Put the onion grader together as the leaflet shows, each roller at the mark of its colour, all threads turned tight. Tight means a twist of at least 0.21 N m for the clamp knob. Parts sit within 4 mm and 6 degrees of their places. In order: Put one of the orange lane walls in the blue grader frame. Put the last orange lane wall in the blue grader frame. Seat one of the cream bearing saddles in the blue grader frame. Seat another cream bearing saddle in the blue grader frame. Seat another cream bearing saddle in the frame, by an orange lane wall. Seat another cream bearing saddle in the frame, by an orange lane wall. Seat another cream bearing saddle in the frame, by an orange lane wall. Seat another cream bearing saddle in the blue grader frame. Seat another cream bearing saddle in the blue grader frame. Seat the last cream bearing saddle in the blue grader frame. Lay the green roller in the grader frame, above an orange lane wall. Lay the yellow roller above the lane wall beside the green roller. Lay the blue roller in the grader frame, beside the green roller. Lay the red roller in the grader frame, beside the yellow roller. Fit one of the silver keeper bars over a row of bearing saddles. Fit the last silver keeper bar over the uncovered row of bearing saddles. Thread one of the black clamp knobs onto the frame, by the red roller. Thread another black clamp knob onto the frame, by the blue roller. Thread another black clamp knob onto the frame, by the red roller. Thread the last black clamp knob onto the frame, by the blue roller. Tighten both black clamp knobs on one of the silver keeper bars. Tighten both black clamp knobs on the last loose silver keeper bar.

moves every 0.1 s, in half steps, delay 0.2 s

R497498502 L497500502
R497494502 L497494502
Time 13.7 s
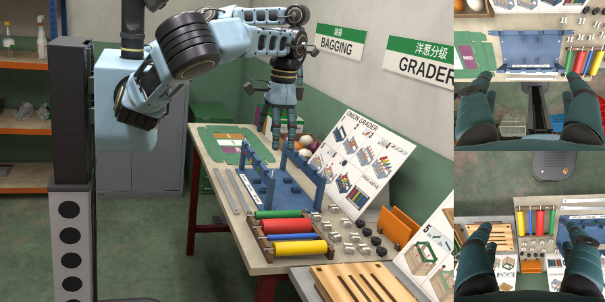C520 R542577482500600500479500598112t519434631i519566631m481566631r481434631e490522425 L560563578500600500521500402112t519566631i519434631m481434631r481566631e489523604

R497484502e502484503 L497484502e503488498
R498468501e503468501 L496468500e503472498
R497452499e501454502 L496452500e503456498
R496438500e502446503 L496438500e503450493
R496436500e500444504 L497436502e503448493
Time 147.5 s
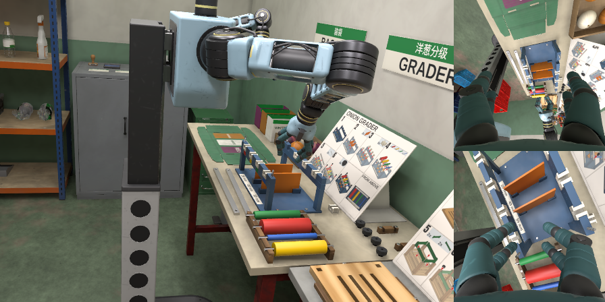C520 R571608545486593533591525468042t519471631i519529631m481529631r481471631e572527458 L542567643500592461600500500112t519566631i519434631m481434631r481566631e468539664

R625518499448598512500e521494603
R618530498451594505500e517510608
R605544497456584502500e510526601
R579560497467564497500e505540587
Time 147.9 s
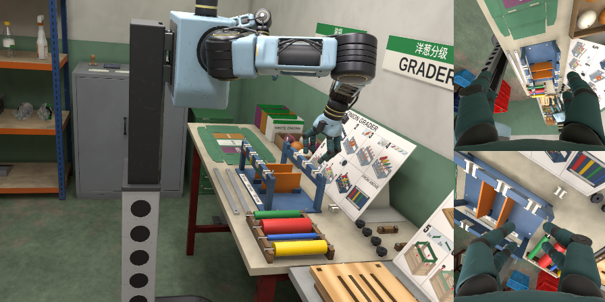C520 R591609544486598511556517419042t519471631i519529631m481529631r481471631e576525473 L542567643500592461600500500112t519566631i519434631m481434631r481566631e468539664

R549572495479540497500e503544567
R523576495e498548542
R507576496e497546528
R500572496e496546519
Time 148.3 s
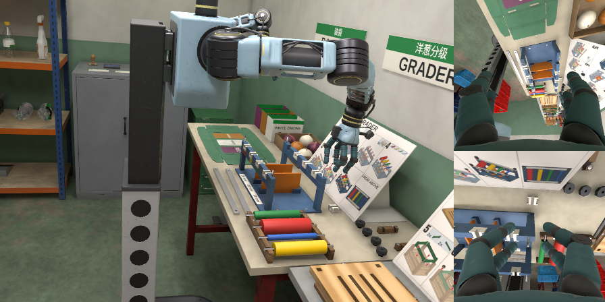C520 R604618544486599498524501403042t519471631i519529631m481529631r481471631e577532485 L542567643500592461600500500112t519566631i519434631m481434631r481566631e468540664

R498570497e494542520
R498570497501500497500
R499572498
R498572497
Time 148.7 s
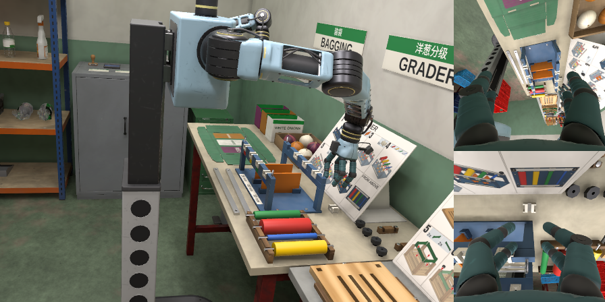C520 R605632544487599497523500403042t519471631i519529631m481529631r481471631e576539489 L542567643500592461600500500112t519566631i519434631m481434631r481566631e468539664

R498570497
R498556497
hold
hold
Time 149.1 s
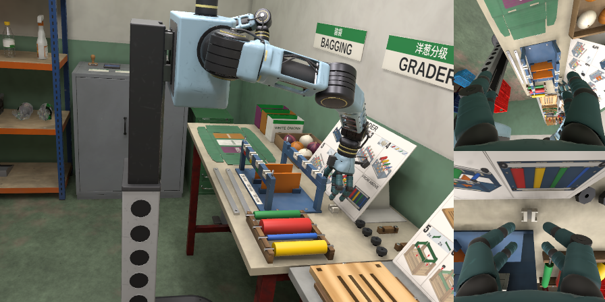C520 R605642544487599497522500403042t519471631i519529631m481529631r481471631e574548492 L542567643500592461600500500112t519566631i519434631m481434631r481566631e468539664

hold
hold
R499514498
R499526498500498500500
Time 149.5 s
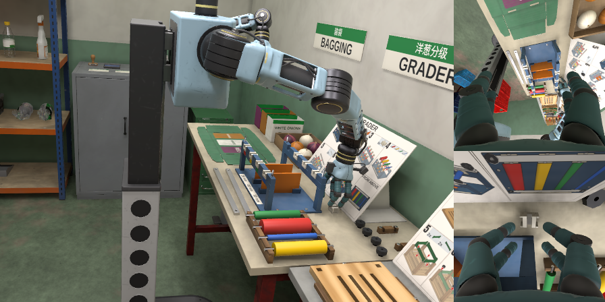C520 R605645544488599497523500403042t519471631i519529631m481529631r481471631e574549493 L541567643500592461600500500112t519566631i519434631m481434631r481566631e468539664

R497534499
R497534499
R499522498499500498500
R498512497
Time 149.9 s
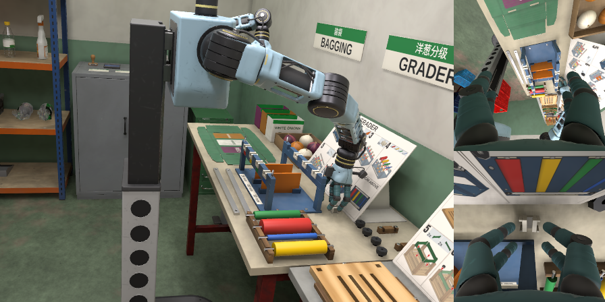C520 R605651544487599497523500403042t519471631i519529631m481529631r481471631e572553495 L542567643500592461600500500112t519566631i519434631m481434631r481566631e468539664

hold
R498500497500500500500
hold
hold
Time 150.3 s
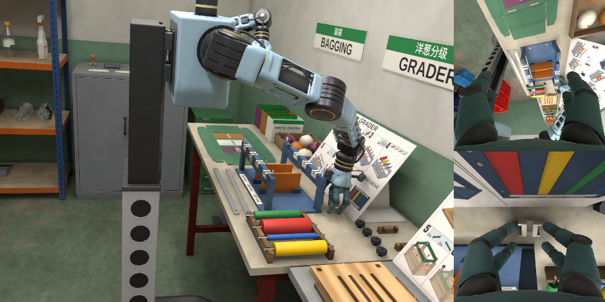C520 R605652544488599497523499403042t519471631i519529631m481529631r481471631e571554496 L542567643500592461600500500112t519566631i519434631m481434631r481566631e468539664

hold
Rt500506500i500495500m500495500r500505500
hold
Rt500506500i500495500r500505500
Rt500506500i500495500m500495500r500505500
Rt500506500i500495500m500496500r500505500
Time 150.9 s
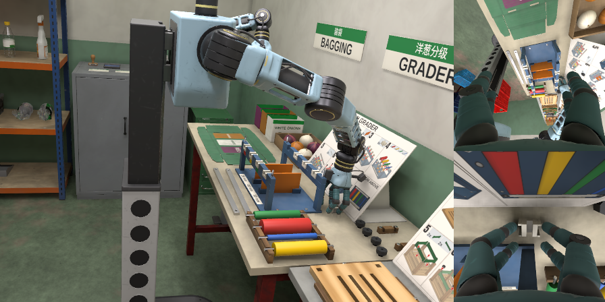C520 R605652544488599497523499403033t519476631i519525631m481525631r481475631e571554496 L542567643500592461600500500112t519566631i519434631m481434631r481566631e468539664

Rt500506500i500495500m500496500r500505500
Rt500506500i500495500m500496500r500505500
Rt500503500i500495500m500496500r500505500
Rt500500499i500500499m500496500r500505500
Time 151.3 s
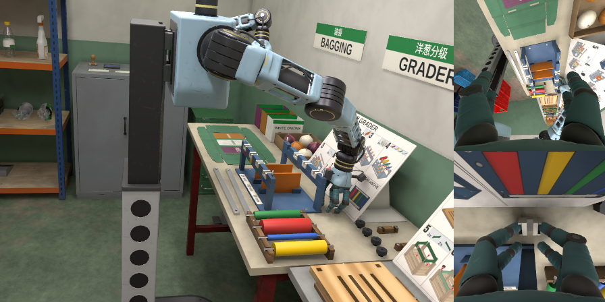C520 R605652544488599497523499403022t519482632i519520631m481521631r481480631e571554496 L542567643500592461600500500112t519566631i519434631m481434631r481566631e468539664

Ri500500499m500496500r500505500
Rm500496500r500505500
Rm500496500r500505500
Rm500496500r500505500
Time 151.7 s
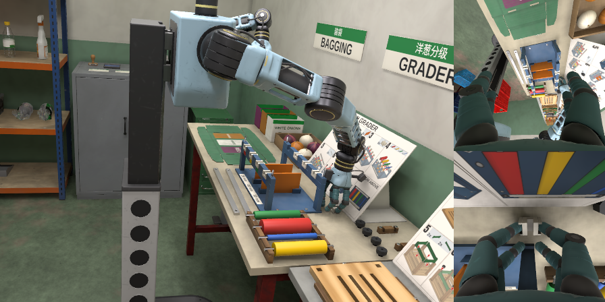C520 R605652544488599497523499403022t519482631i519521631m481516631r481486631e571554496 L542567643500592461600500500112t519566631i519434631m481434631r481566631e468539664

Rm500496500r500505500
Rm500496500r500505500
Rm500501500r500505500
Rt500504499i500493498m500495498r500506497
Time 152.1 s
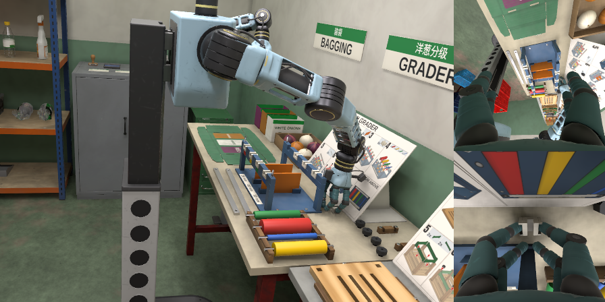C520 R605652544488599497523499403023t519482631i519521631m481512631r481491631e571554496 L542567643500592461600500500112t519566631i519434631m481434631r481566631e468539664

Rt500509497i500486496m500488495r500511494
Rt500513495i500480492m500482491r500515490
Ri500482493r500514492
Ri500481493r500514492
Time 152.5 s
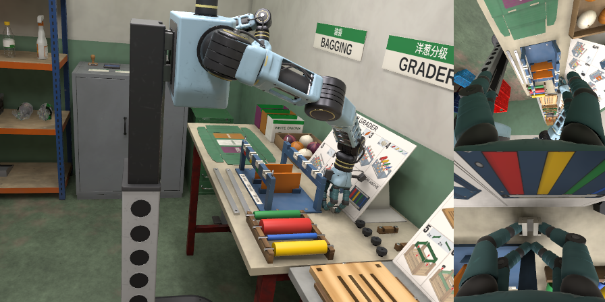C520 R605652544488599497523499403019t519484630i519519630m481508630r481497629e571554496 L542567643500592461600500500112t519566631i519434631m481434631r481566631e468539664

hold
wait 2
R499482498
R499466498
R498448497e517456486
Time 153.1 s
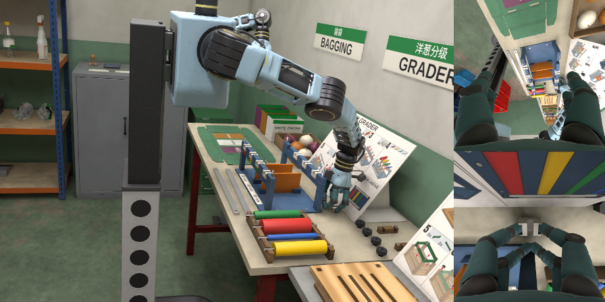C520 R605652544488599497523499403018t519484630i519519630m481508629r481497629e572554496 L542567643500592461600500500112t519566631i519434631m481434631r481566631e468539664

R498440497e517452482
R496432498
R498430497
R497428495
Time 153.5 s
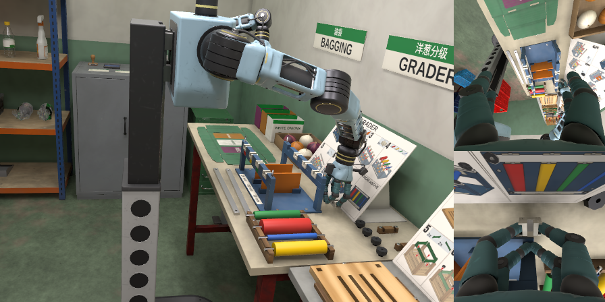C520 R605644544488599497523499403018t519484630i519519630m481508629r481497629e574546492 L542567643500592461600500500112t519566631i519434631m481434631r481566631e468540664

R499428491500504500500
R498430485500506500500
R498432478500510500500
R498438468500516500500e505454459
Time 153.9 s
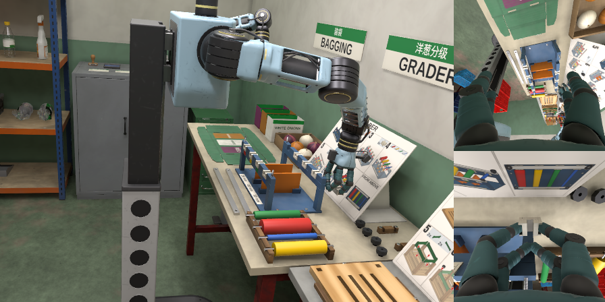C520 R605632543488599497522499402018t519484630i519519630m481508629r481497629e576538487 L542567643500592461600500500112t519566631i519434631m481434631r481566631e468540664

R499448458501522502500e500460452
R499472451501526502500e500472455
R497498447501526502500
R498532452500524500500
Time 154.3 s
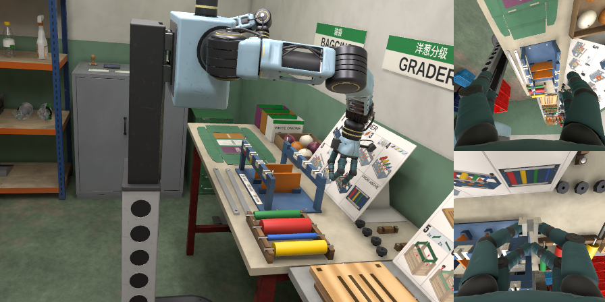C520 R605622538488599498513500401018t519484630i519519630m481508629r481497629e577531479 L542567643500592461600500500112t519566631i519434631m481434631r481566631e468540664

R499558458500520500500
R498574468500516500500
R498582475500512500500
R499584484
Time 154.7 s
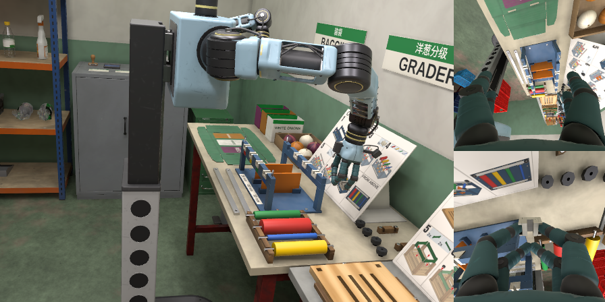C520 R605629530488599500498500400018t519484630i519519630m481508629r481497629e576534475 L542567643500592461600500500112t519566631i519434631m481434631r481566631e468540664

R498582489
R497572495502502499500e496544527
R497560495e495538522
R498542497
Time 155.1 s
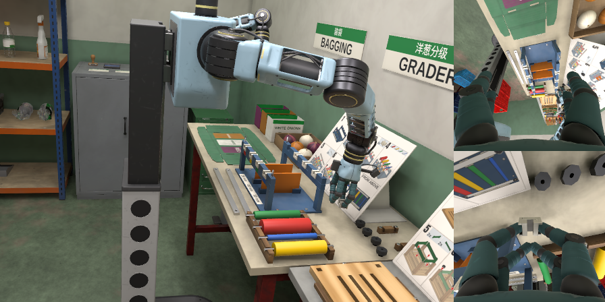C520 R605642529488599501496500400018t519484630i519519630m481508629r481497629e576543478 L542567643500592461600500500112t519566631i519434631m481434631r481566631e468540664

R498526497
hold
hold
hold
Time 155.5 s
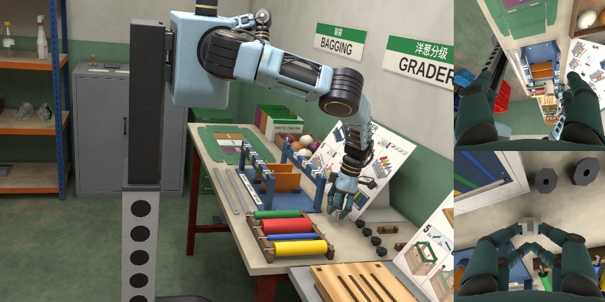C520 R605649528488599501495500400018t519484630i519519630m481508629r481497629e575546479 L542567643500592461600500500112t519566631i519434631m481434631r481566631e468540664

hold
R499506498
R499514498
R499520498
R499520498
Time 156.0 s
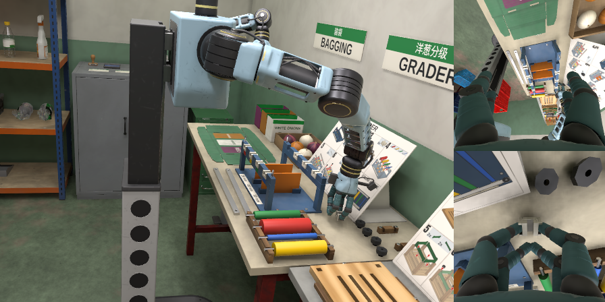C520 R605650528488599501495501400018t519484630i519519630m481508629r481497629e575547480 L542567643500592461600500500112t519566631i519434631m481434631r481566631e468540664

R498516497
R498508497
hold
hold
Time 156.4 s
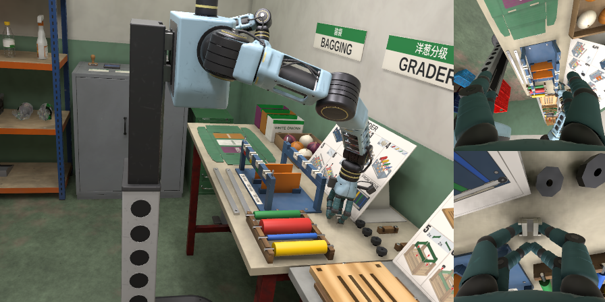C520 R605652529488599501495501400018t519484630i519518630m481508629r481497629e575549481 L541567643500592461600500500112t519566631i519434631m481434631r481566631e468540664

hold
R499500498
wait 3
Rt500507498i500489496m500491496r500509496
Rt500501499i500498499m500498499r500501499
Rt500498500i500502500m500502500r500498500
Rt500496500i500504500m500504500r500496500
Rt500492500i500508500m500512500r500488500
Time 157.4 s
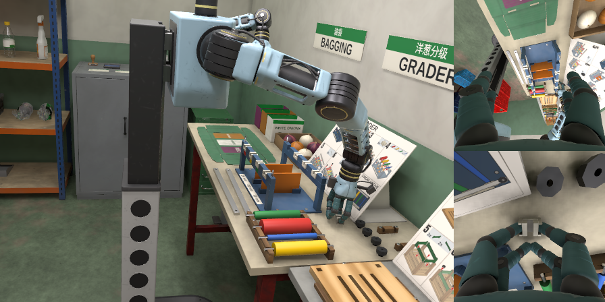C520 R605652529488599501495500400021t519483630i519520630m481509630r481495629e575549481 L541567643500592461600500500112t519566631i519434631m481434631r481566631e468540664

Rt500483500i500516500m500520501r500476501
Rt500489500i500511500m500518501r500477501
Ri500505500m500513501r500483501
Rt500499501
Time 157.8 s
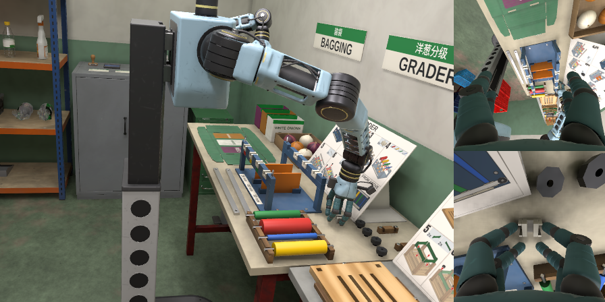C520 R605653529488599501495501400047t519469630i519532631m481525630r481477630e575549481 L542567643500592461600500500112t519566631i519434631m481434631r481566631e468540664

hold
Rm500502500
hold
hold
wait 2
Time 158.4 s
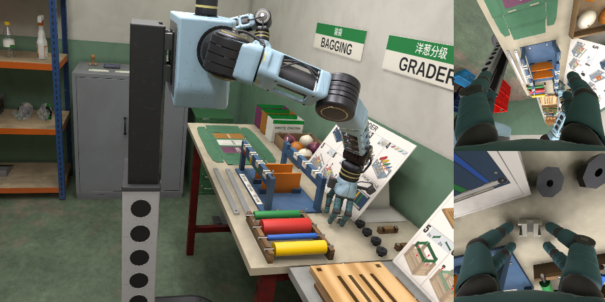C520 R605653529488599501495501400048t519468631i519532631m481532631r481469631e575549481 L542567643500592461600500500112t519566631i519434631m481434631r481566631e468540664

hold
R498492497
R498480497
R500464496
R501454497
R501448497
R501450497
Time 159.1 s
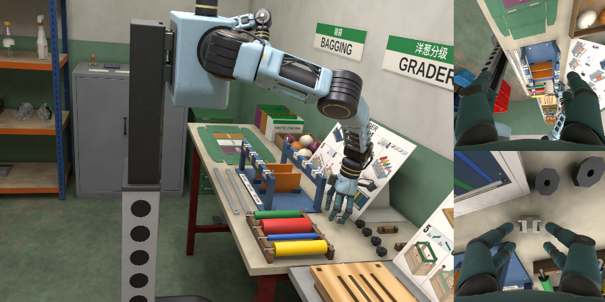C520 R605648528488599501495501400048t519468631i519532631m481532631r481469631e575546479 L542567643500592461600500500112t519566631i519434631m481434631r481566631e468540664

R501458497
R499474498
R499486498
hold
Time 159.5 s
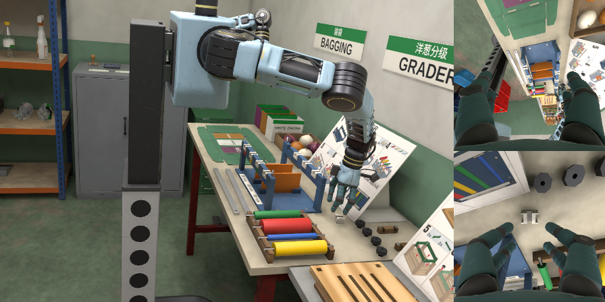C520 R605641528488599501495501400048t519468631i519532631m481532631r481469631e576542476 L541567643500592461600500500112t519566631i519434631m481434631r481566631e468540664

hold
hold
R499476498500496500500t500505499i500495500m500495500r500505500
R499454498503490498500t500505499e502468485
R502436499508478497500t500505500e500456474
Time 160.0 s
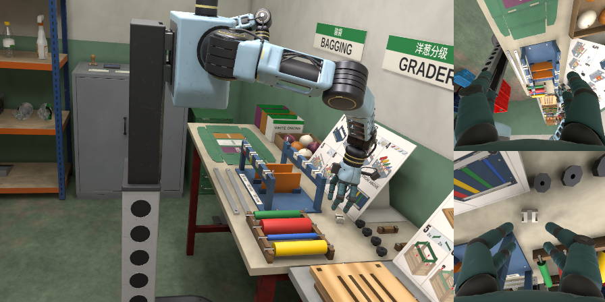C520 R605640528488599501495501400048t519468631i519532631m481532631r481469631e576541476 L542567643500592461600500500112t519566631i519434631m481434631r481566631e468540664

R499432498514464496500t500504500i500496500m500495500r500505500
R502438499519450493500t500504500i500496500m500495500r500504500
R503448501524436489500t500503500i500496500
R506460501526424486500t500502500i500497500m500496500r500503500
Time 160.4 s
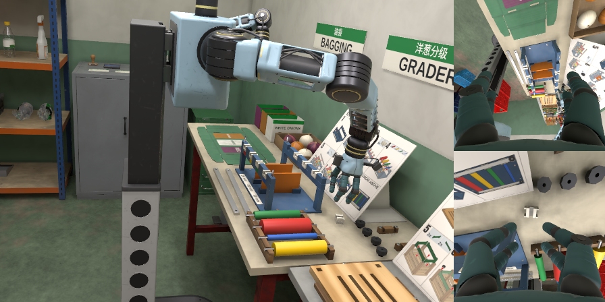C520 R606630529490599505509506401036t519474631i519527631m481526631r481474631e576534470 L542567643500592461600500500112t519566631i519434631m481434631r481566631e468540664

R504472502529416482500t500506499i500490498m500490498r500510498
R507486503531412478500t500502500i500498500m500497500r500503500e487508454
R506500501530410473500t500499501i500500501m500502501r500498501e486516456
R507514503530410469500t500497501i500503501m500505501
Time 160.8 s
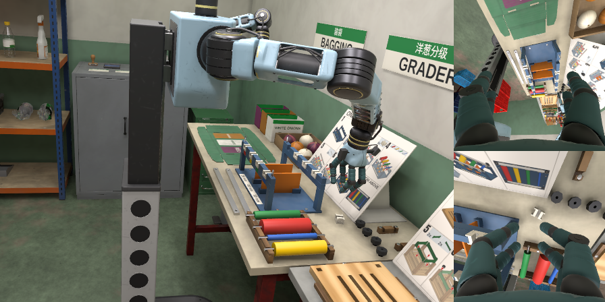C520 R607624530494599516551517415025t519479630i519521630m481519630r481481630e574534462 L542567643500592461600500500112t519566631i519434631m481434631r481566631e468540664

R504526502529410467500
R504540502525416465500e488538477
R503552501523424466500e489542486
R503564501518438469500
